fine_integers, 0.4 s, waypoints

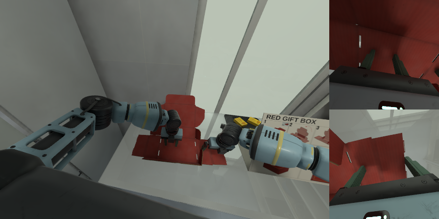R 499 -170 15, 19 6 -98, 17 -99 -2, 110. L 482 72 15, 1 0 -100, 13 -99 0, 51. Base. Head 14 40. Camera 115 20 595, 74 19 -65, 24 -97 0
49879,-17028,1540,-30761,-2532,-3019,11000,48203,7172,1472,31344,2041,91,5068,0,0,0,2453,7049

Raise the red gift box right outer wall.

49714,-16435,2334,-29944,-1908,-6555,10968,47963,7294,-330,31344,1861,-44,5123,3,16,0,2469,7047
